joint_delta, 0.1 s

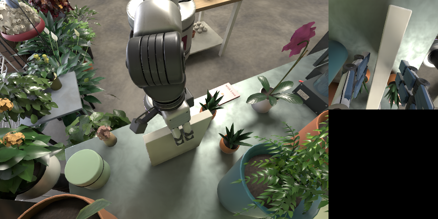R joints 24 61 45 10 77 64, 627 -220 1116, 1 18 -98, -100 0 -1, 60. Torso joints 204. Camera 804 -331 1534, -50 20 -84, 41 91 -2

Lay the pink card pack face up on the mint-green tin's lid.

R500500497500503501500
